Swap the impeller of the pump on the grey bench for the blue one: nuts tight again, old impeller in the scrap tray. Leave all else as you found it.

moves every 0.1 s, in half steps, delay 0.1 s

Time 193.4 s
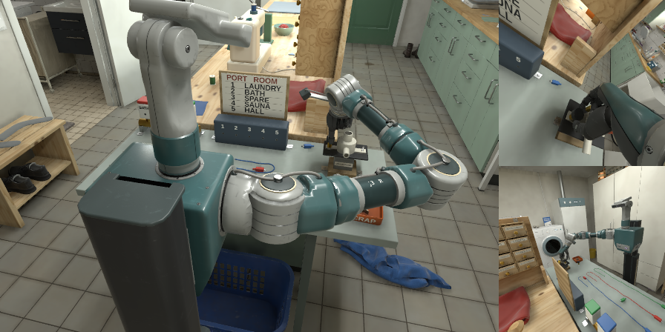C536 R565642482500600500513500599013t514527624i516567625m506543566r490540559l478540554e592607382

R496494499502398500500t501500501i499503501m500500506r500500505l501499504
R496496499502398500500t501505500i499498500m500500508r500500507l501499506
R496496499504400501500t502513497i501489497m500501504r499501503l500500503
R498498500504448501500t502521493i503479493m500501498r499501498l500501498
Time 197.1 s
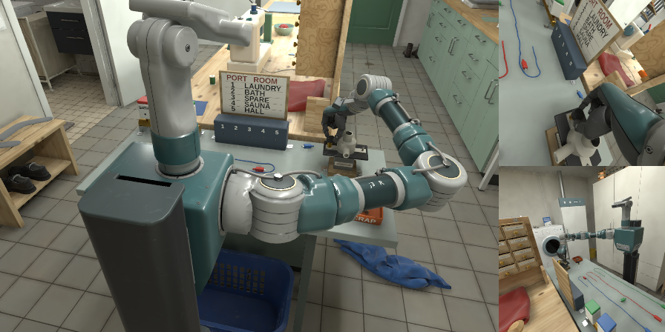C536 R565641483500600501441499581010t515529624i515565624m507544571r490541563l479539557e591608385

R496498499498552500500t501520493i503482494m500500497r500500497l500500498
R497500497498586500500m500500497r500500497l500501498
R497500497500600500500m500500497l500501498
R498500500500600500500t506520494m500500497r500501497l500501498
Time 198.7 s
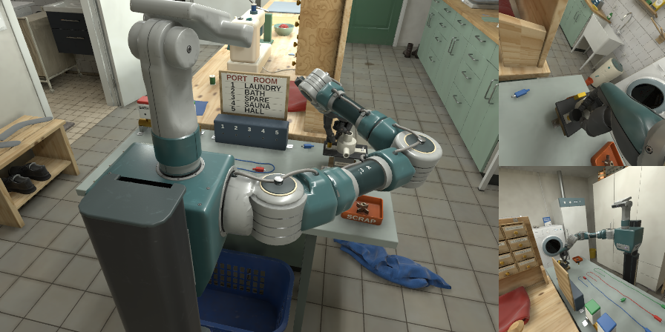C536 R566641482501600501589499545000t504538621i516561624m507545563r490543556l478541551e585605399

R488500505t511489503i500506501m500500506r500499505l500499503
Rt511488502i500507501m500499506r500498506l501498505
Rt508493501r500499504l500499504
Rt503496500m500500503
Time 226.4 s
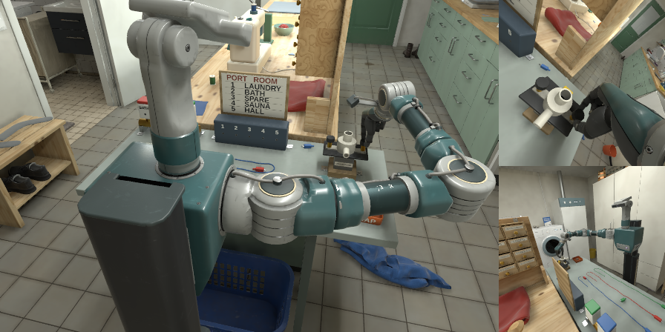C536 R590641477500600501522499598010t514529624i516564625m507543567r490540559l479540554e595601371

R496500499498608500500t503517495i502486495r500501499
R496500499500612500500t501506499i501494499m500500501r500500501l500499500e484490568
R496500499498602500500t500499500i501500500l500499501
R496498499498532500500i501501500
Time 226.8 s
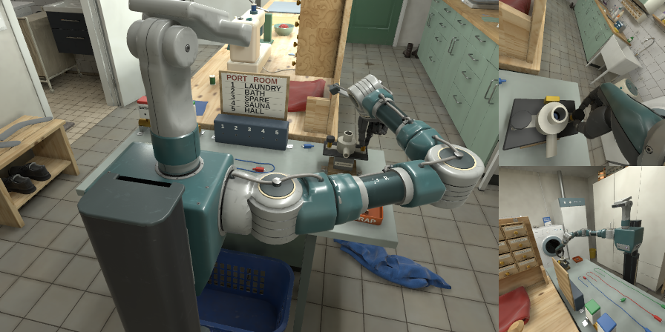C536 R590641477500600502583499556011t513528624i515565625m507543565r491541558l478541553e592599383

R498500500498452500500t501499500i500502500
R501498494500404500500t501499500e518508432
R501498494500392498500
R499498498502394499500i500499500
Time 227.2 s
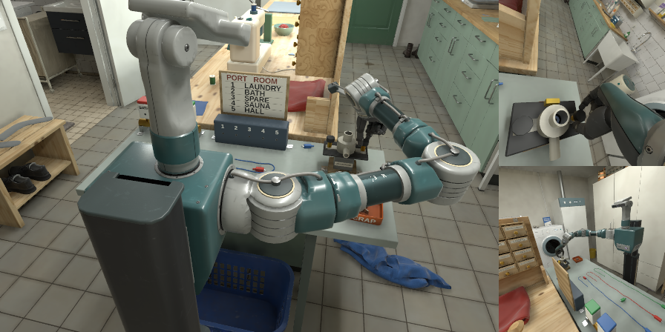C536 R590641477499600501560500580014t514526624i516567625m507543566r491540559l478540553e594601374

R498500501502400499500
R496496501502404500500t500499500i500499500m500500501l500500501
R496496499502406500500
R496496499502406500500t501501500i499499500m499500508r499500507l501499506
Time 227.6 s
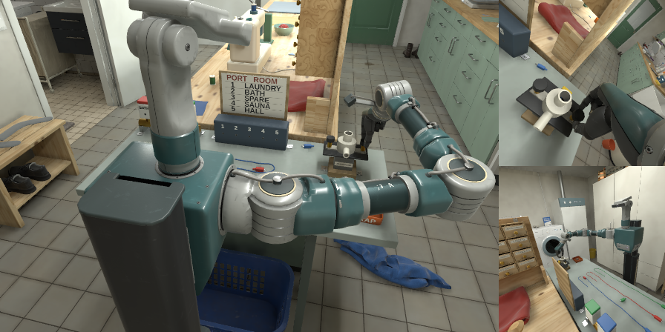C536 R590641477500600500495500600014t514526624i516566625m507543566r491540559l478540554e595602372

R498498500502402499500t501506499i500497499
R496498499502410499500t501503500i500499500
R496498499502476500500t501505499i501497499
R497498497500552500500t501513497i502490498m500501498r500500498l500500498
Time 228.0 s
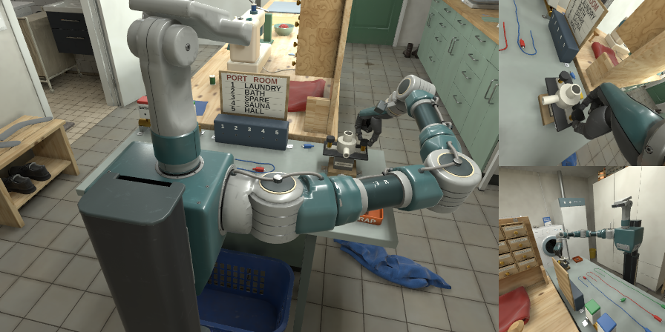C536 R590641477500600501439499579013t515526625i515566625m506543574r490540566l479539559e593604379

R497498495498592500500t502521493i503482494m500500497r500500497
R495498497500596500500t503521494i502482494m500500497l501500497
R496500499500594500500i502480493m500500497r500500497l501501497
R494500499500594500500m500500497r500500497
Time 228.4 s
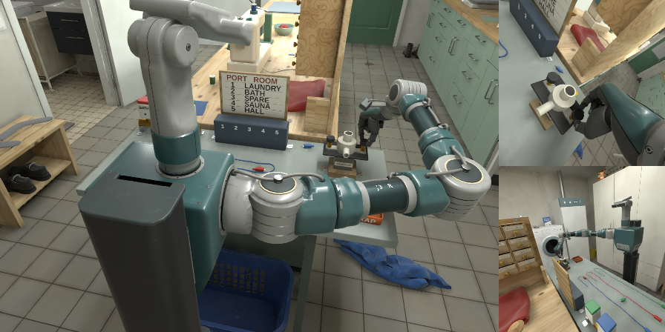C536 R591641477500600500485500599010t513529624i516564625m506543571r490540563l479539557e595603372

R494500499500596500500t505519494m500500497l500500498
R494500499498602500500m500500497r500501497l500500498
R496500501498608500500t503514496i502487496r500500498
R494500501498612500500t501504499i501496499m500500501r500500501l501500500
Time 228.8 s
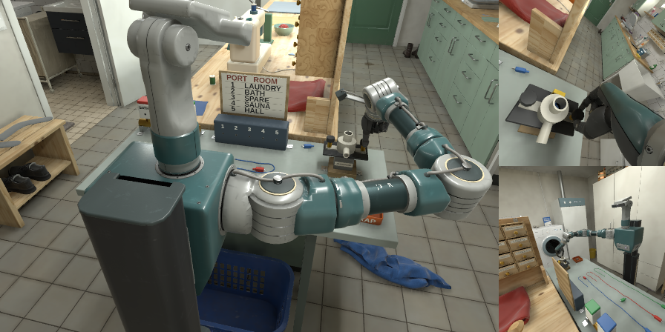C536 R590641477499600500558500581010t513529624i515564624m506543567r490541559l479540554e594603377

R494500501500592498500t500499500i500501500m500500502l500500501
R496500501500516498500i500501500
R498500500500440498500t501498500i500501500l500500501
R501496494500398498500
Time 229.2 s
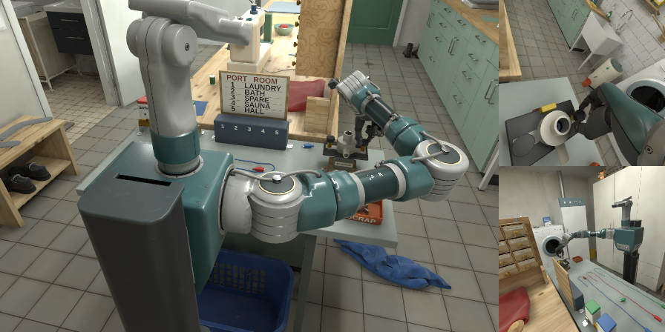C536 R590641478499600501583500556013t513527624i515566625m506543568r490540561l478540555e593603381

R501496494502392499500
R498496500502396499500
R498496501502402499500
R496496501504406499500
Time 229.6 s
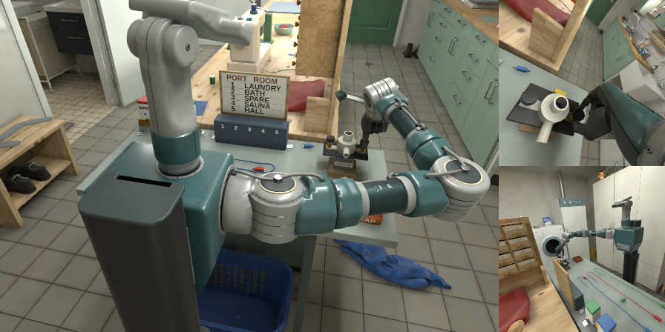C536 R590641477500600500524500597014t513526624i515567625m506543568r490540561l478540555e595605372

R499496498504408499500i500499500
R499496498502406499500t502500501i500498501m500500506r500500505l501499504
R498498500502400499500t502504500i500498500
R494498501502420500500t502512497i501491497m500500502r500500502l500500502
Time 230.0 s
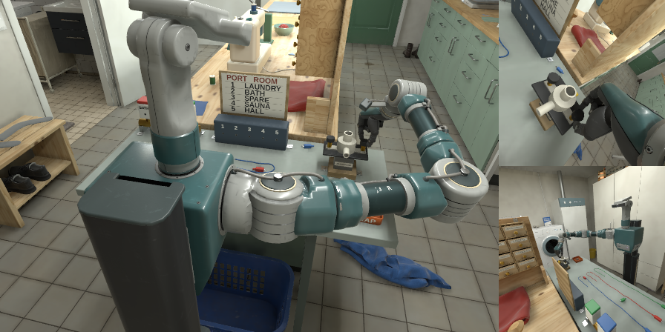C536 R590641477500600500460500592014t514526624i515566625m506543572r490540563l479539557e593607377

R494498499502492500500t502521494i503482494m500500497r500500497l500501498
R497498497500562500500t502523493i503482494r500500497l501500497
R497498495498592500500i502484495m500500497r500500497l501501497
R497498497498594500500i502483494m500500497r500500497l501501498
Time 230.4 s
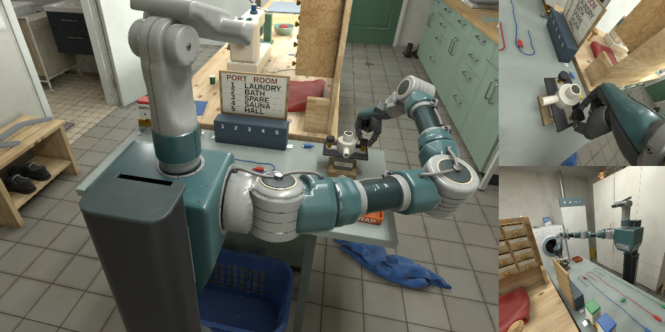C536 R590641477500600501465499593010t514529624i516564625m506543570r490540562l479539556e594606374

R496498499500592500500i502482494m500500497l500500498
R496500499500592500500m500500497r500501497l500500498
R496500499500596500500
R496500499498600500500t504519494m500500498l500500498
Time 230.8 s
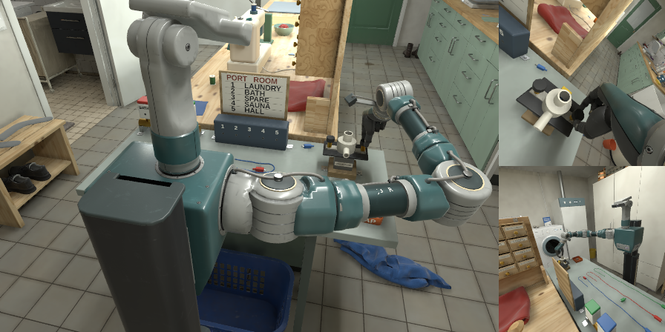C536 R590641477499600501528499596010t514529624i515564625m506543566r490541559l479540554e595606372

R496500499498604500500t502510498i501492498m500500499l500500499
R496500499498606500500t500499500i501500500m500500501r500499501l500500501
R496498499499580498500i500501500
R496498499499540498500t501499500i500502500
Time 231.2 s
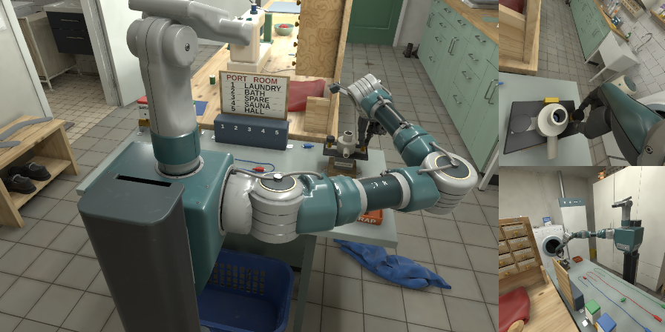C536 R590641477499600502584500554012t513527624i516565625m506543566r490541559l478540553e592606384

Rt501499500
Ri500501500
hold
hold
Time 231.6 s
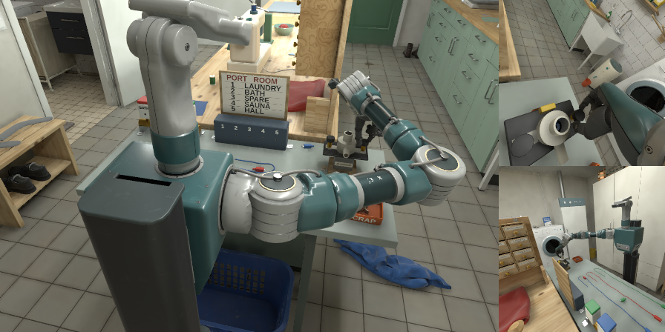C536 R590641477500600501589500546014t514526624i516567625m506543567r490540559l478540554e591606385

R496500499500460500500i500499500
R498500500500418500500
R501498496502396499500t500499500m500500501r500500501l500500501
R499496498502394499500
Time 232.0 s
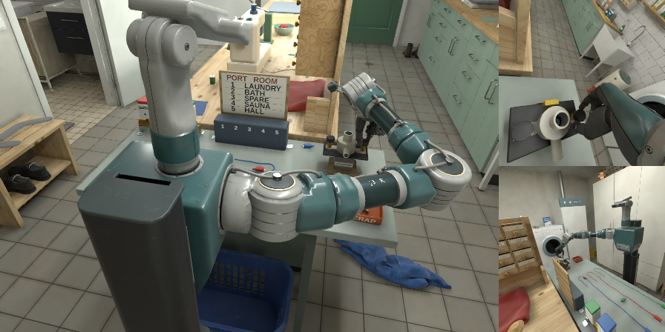C536 R590641477500600500567500574014t514526624i516567625m506543567r490540559l478540554e594607376

R496496499502396499500t500499500m500500501
R496496501502398500500
R498496500504400501500e500500498
R498496500504400501500t501502500i499500500m500500507r500500506l501499505
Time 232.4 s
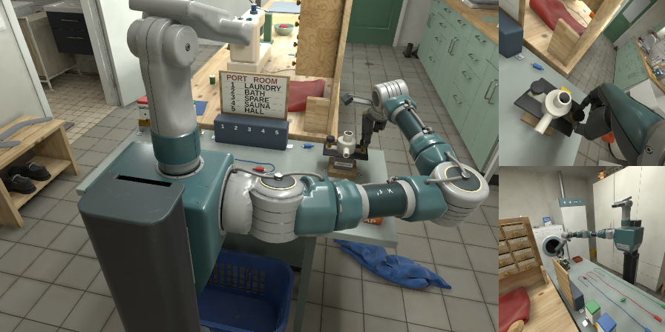C536 R590641477500600500501500600015t514525624i516567625m506543568r490540560l478540555e594607372

R498496500504398499500t502503500
R496498499502400499500t502509499i501494499m500501504r500500503l501500503
R496498499502462499500t502516496i502486496m500501498r500501498l500501498
R496498499500540500500t502521493i503481494m500500497r500500497l501500497
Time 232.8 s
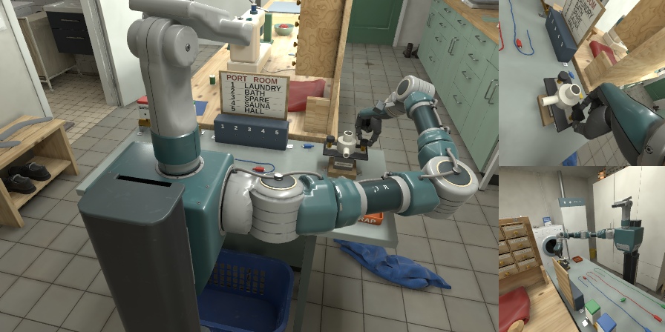C536 R590641477500600501439499579012t516527625i515565625m507543573r490540565l479539559e593608380

R497498495498588500500t501522493m500500497r500500497l501500497
R497498497500598500500t502522493i503483494m500500497r500500497l501500498
R496500499500598500500i503482494m500500497l500500498
R496500499500598500500t504521493m500500497r500500497l500500498e502488490
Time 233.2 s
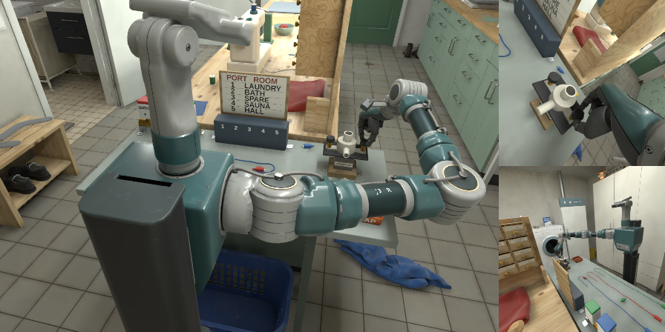C536 R590641477500600501491499600010t513529624i516564625m507544569r491540561l479540555e595607371

R496500499500600500500t505521493m500500497l500500498
R496500499498604500500m500500497r499501497l500501498
R496500499498608500500t504515496i501487496r500500499l500500499
R494500501498612500500t501504499i500496499m500500501r500500501l500500501
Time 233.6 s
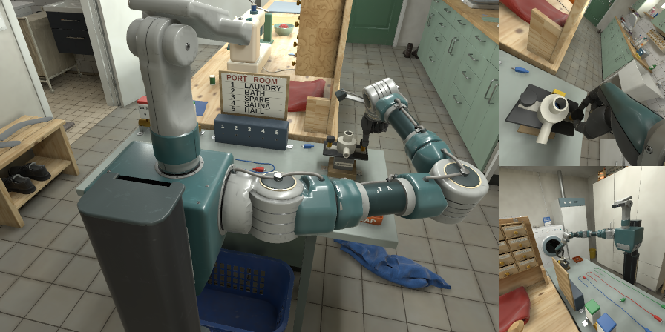C536 R590641477499600501558500581010t513529624i516564625m507544565r490541558l479540553e593606377

R494500501500592500500t500499500i500501500m500500502e479500571
R496500501500516498500t500499500i501501500
R499500498500440498500t501498500i501501500
R502498492500398498500
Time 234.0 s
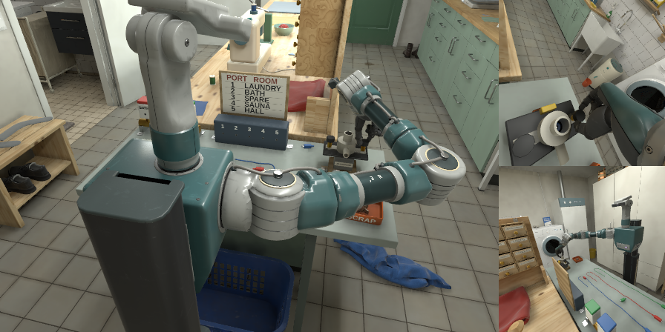C536 R590641478499600502587500550012t512527624i516566625m507544567r491540559l479540554e591606384

R501496494500390498500i500501500
R498496500502394499500
R496496501502400499500
R496496501502402499500
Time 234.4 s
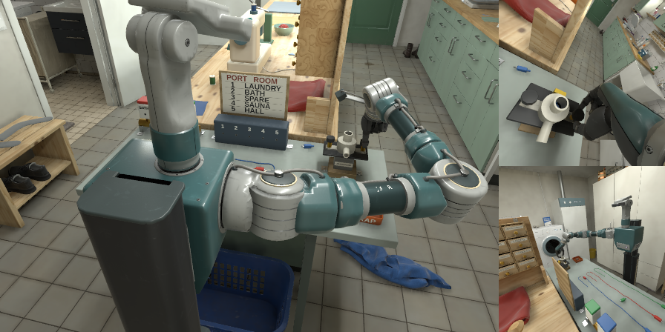C536 R590641477500600500524500597014t513526624i516567625m507544567r491540560l479540554e595606372

R498496500502402499500t501499500m500500503r500500502l500500502
R498498500504400499500t502504500i498498500m499500507r500500507l500499506e494506535
R496498499502398499500
R496494499502432500500t501501500
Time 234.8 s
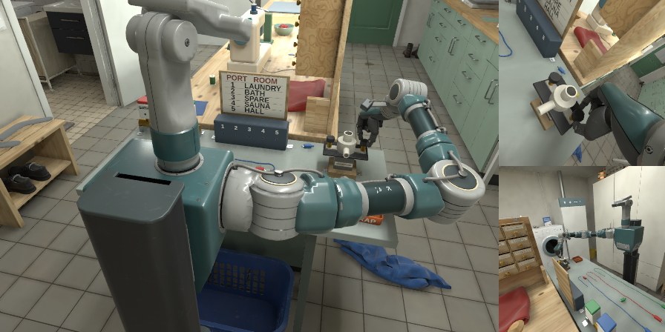C536 R590641477500600501457499590013t514526624i515566625m506543572r491540564l478539558e593608378

R496496499500508500500t501504499i501497499r499500500l501500500
R497498497500574500500t501514496i502490497m500500498r500500497l501500498
R495498495500598500500t502522493i503483494m500500497r500500497l501500497
R495498497500598502500m500500497r500500497
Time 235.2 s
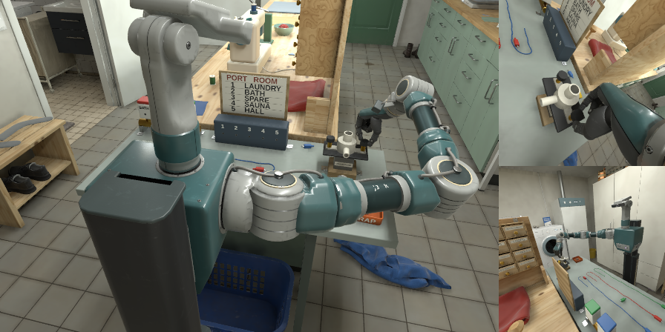C536 R591641477500600501468499595011t513528624i516564624m506543573r490540564l479539558e594607373

R494498499500598500500t505519494i503482494m500500497r500500497l501500497
R494498499500598500500m500500497r500500497e501488504
R494498499500602500500i502482494m500500497r500500497l500500498
R494500501498606500500t506517496i501484495l500500498
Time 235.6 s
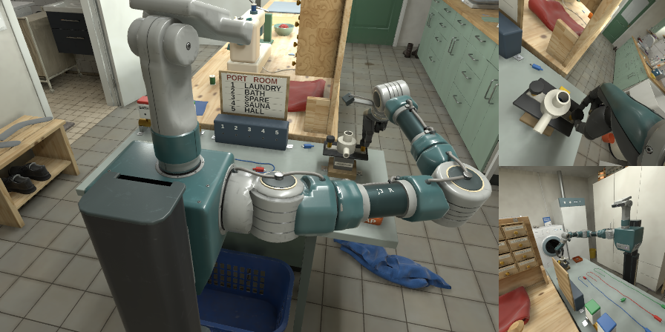C536 R591641477500600501535499594009t512529623i517564624m506544569r491540561l480539555e594605373

R494500501498610500500t503508498i501493498m500500499r500500499l500500499
R494500501498610500500t500500499i501500500m500500502r500500501l500500501
R494500501500550500500t500499500i501501500m500500502
R496498501500466498500i500501500
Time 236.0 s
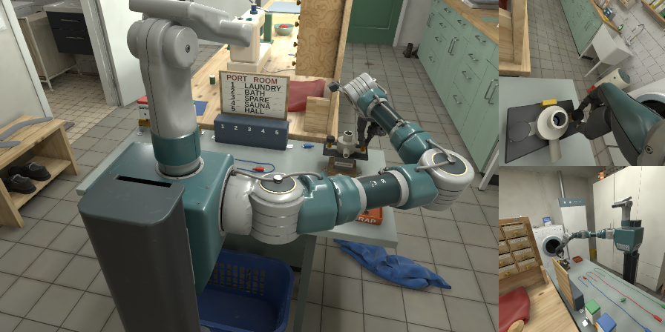C536 R590641477500600501589500546011t511528623i517566625m506543568r491540560l479539555e591606385

R501498496500408498500r500500501e520494433
R501496494500392498500
R499496498502394499500
R498496501502398499500
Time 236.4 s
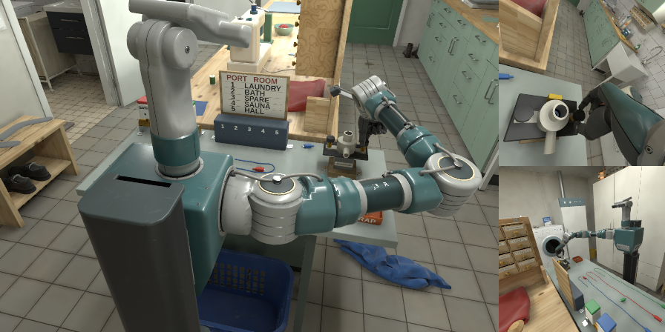C536 R590641477500600500547500588013t512527624i517567625m506543569r491540561l479539555e594605373

R498496501502400499500
R498496500502402499500
R498496500502402500500t503500501i499500501m500500505r499501505l500500504
R496498499502400500500i499499501
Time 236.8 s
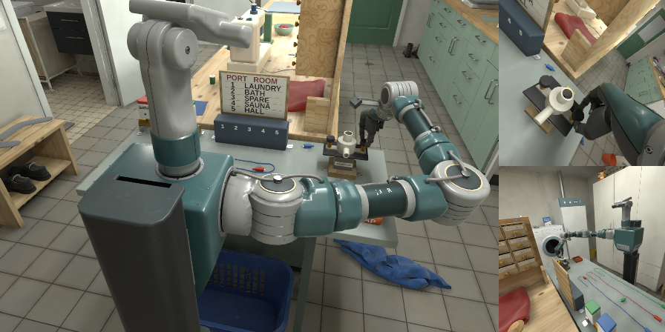C536 R590641477500600500480500598013t512527624i517566625m506543569r491540562l479539555e594607374

R494498501502410500500i499498500e485502562
R496498499502476500500t501509498i500494498m500500501r500500501
R499498498500552498500t501518495i501487496m500500497r500500497l501500498
R497500493500592500500t502526492i503482494
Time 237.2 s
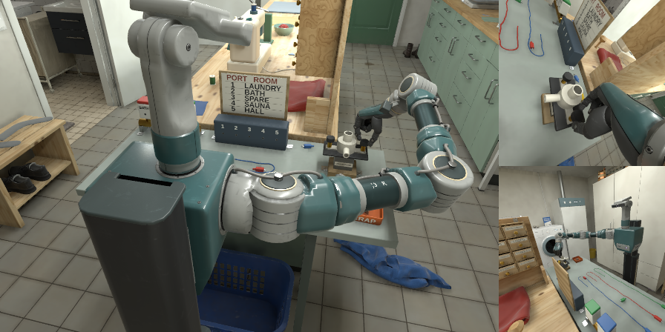C536 R590641477500600500447499585012t515526625i516564624m506543574r490540566l479539559e594607377

R495498497500598500500t503522493m500500497r500500497l501500497
R496498499500598500500i503481493m500500497r500500497l501500497
R496498501498598500500t505520494m500500497
R496500501500598500500m500500497r500500497l500500498
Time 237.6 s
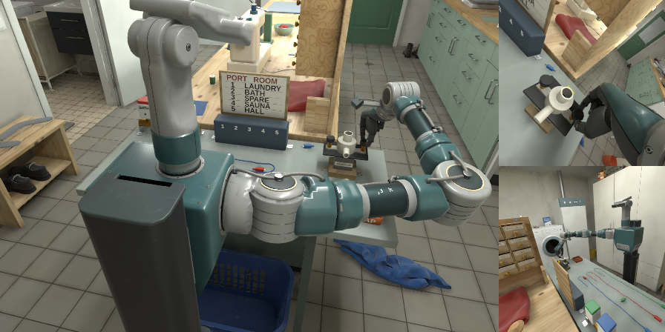C536 R590641477500600501512499599009t513529624i516564625m506543570r490540562l479539556e595606371

R496500501500604500500t506521493m500500497r500500497l500500498e493496539
R494500499498610500500t504513497i502489497m500500499r500500499l500500499
R494500501498612501500t500502500i500498500m500500501r500500501l500500501
R494500501498580500500t500499500i500501500m500500502
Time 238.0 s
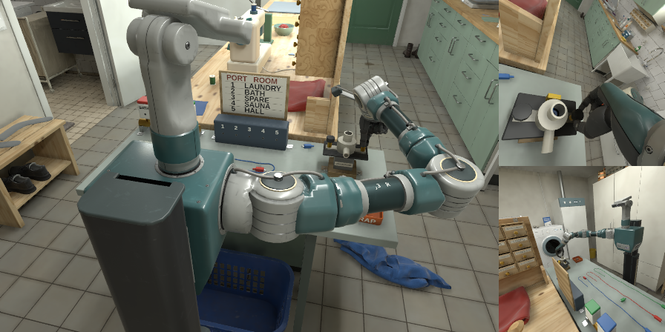C536 R590641477500600501569499572010t513529624i516564624m506543567r490540559l479539554e593605378

R496500501499498498500t501499500i500501500
R499500498499428498500t501498500i500501500r500500501e517494444
R502496492500394498500
R501494496502390499500
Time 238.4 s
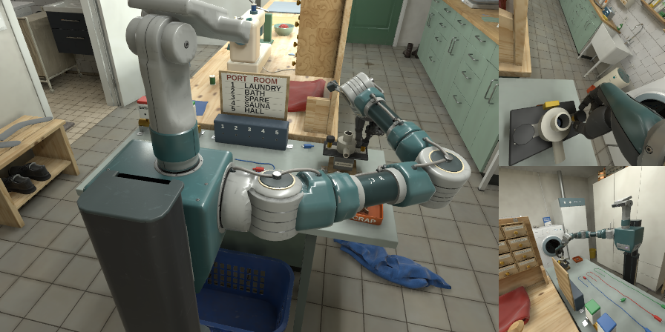C536 R590641477500600500569500572014t513526625i516566625m506543569r490540561l479539555e594605376

R498496500502394499500
R498496501502400499500
R498496500502402500500t500498500m500500501r500500501l501500501
R498496500502404500500t502503500i499501500m500500506r500500505l500500505
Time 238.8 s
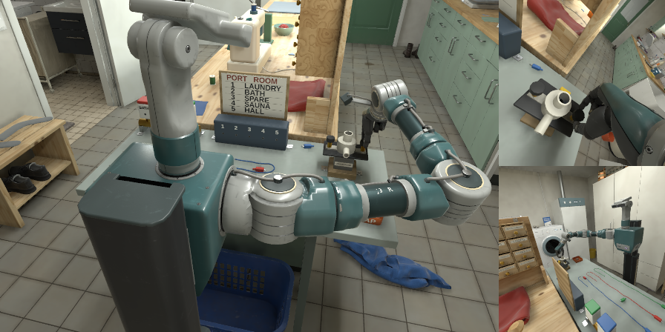C536 R590641477500600500503500600014t513526625i516567625m506543569r490540561l479539555e595606372

R498498500502402499500i499500500l500500504e492506543
R496498499502398499500t502510498i500494499m500500503r500501502l500500502
R496496499502446500500t501502499i500499500m500500501r500500501l500500501
R496498499500524500500t501509498i501494499m500500499r500500499l500500499
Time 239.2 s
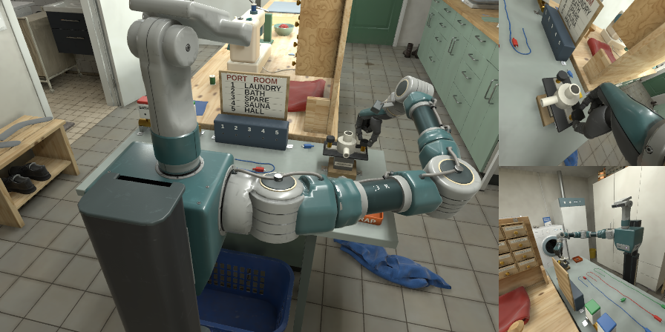C536 R590641477500600501440499580012t515528625i515565625m506543574r490540566l479539559e593607380

R497498497498580500500t501519495i502488497m500500497r500500497l501500497
R495498497500596500500t502523493i503482494
R494498499500596500500m500500497r500500497
R496500501500596500500t505521493i502480493m500500497r500500497l501501498e503488486
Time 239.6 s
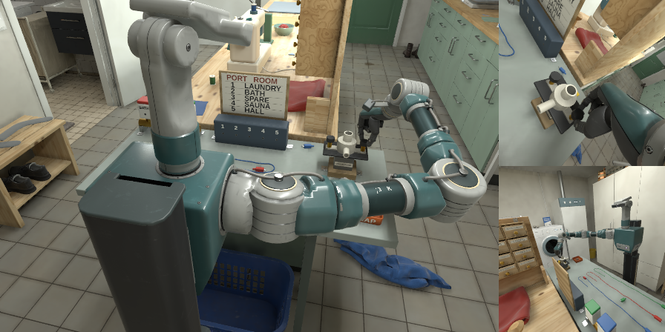C536 R591641477500600501487499599009t513530624i516565625m507543571r490540563l479539556e595606371

R496500501500598500500t506521493m500500497l501501498
R496500499500602500500m500500497r500500497l500500498
R496500501498604500500t504515496i502488496m500500499r500500499l500500499
R496500501498606500500t501503499i501497499m500500501r500500501l500500501
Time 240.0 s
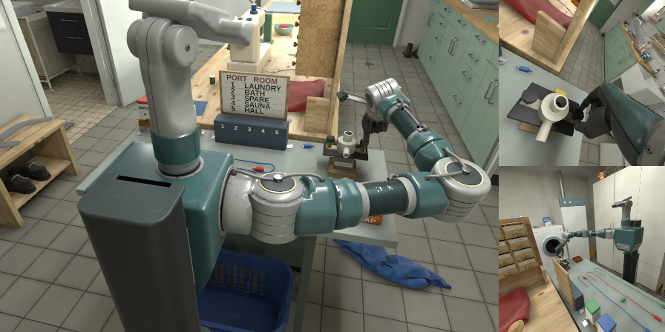C536 R590641477499600501546499589009t513530624i515564625m507543568r491540560l479540554e594605373

R494500501498594500500t500499500i500501500m500500502
R496498501500556498500t500499500i500501500
R496498499499522498500t501498500i500502500
hold
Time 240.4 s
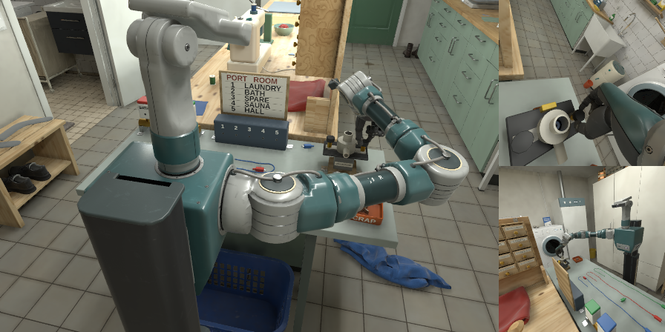C536 R590641478500600502588500547013t511527624i515566625m507543569r491540561l479540555e591605385

Rt501499500
R499498498500488500500e505492487
R498498500500450500500t501499500m500500502r500500502l500500502
R499498498502414499500t502499500
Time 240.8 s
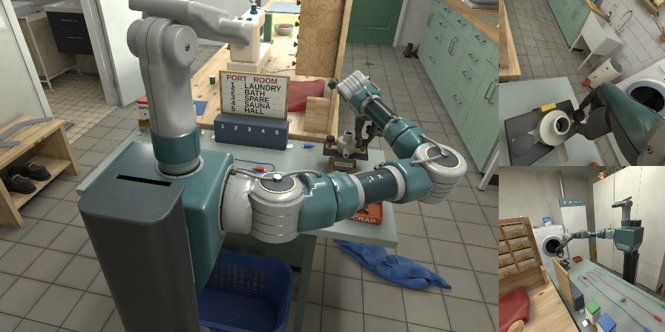C536 R590641477500600501586500551014t512526624i515567625m507543569r491540561l479540555e592604382

R499498498502398499500i500501500m500500502r499500503
R499498498502396499500m500500502l500500502
R498496501502398499500m500500502r500500502
R498496500502402500500t501500500m499500502r500500502
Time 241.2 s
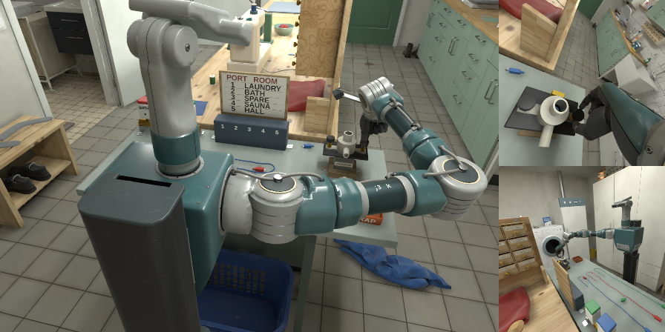C536 R590641477500600500533500595016t514525624i515568625m507543572r490540564l479540558e595605372

R498496500502404500500m499500502l500499501
R498498500502404500500t501501500i500501500e496500526
R496498499502402499500t500504500i499497500
R496496499504404499500
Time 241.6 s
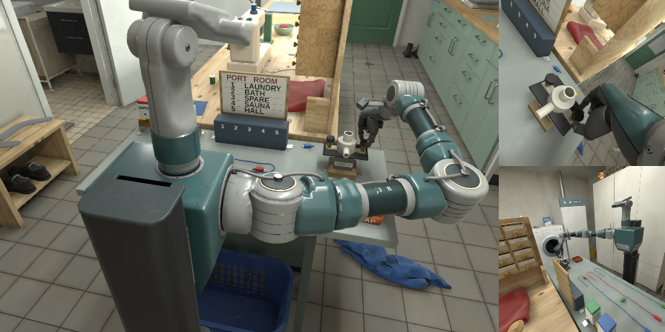C536 R590641477500600500466500594015t515525624i516569625m506543574r490540566l478539559e594605376

R494498499502462500500t500501500
R496500499500540500500t500501500i500501500
R497498495498588500500t500509498i501494499m500501499r500500499l501500499
R497498495500598500500t501517495i502487496m500500497r500500497l501500497
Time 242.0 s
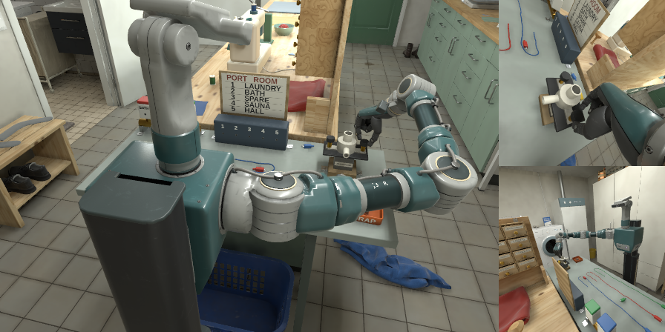C536 R590641477500600500459500591014t515526625i515567625m506543574r490540566l478539559e594606374

R496498499500596500500t502522493i503481494
R496500501500596500500t503519494m500500497r500500497l501500497
R498500501500598502500t504520494i503482494m500500497r500500497l501501497
R498500501500604502500m500500497e496492534
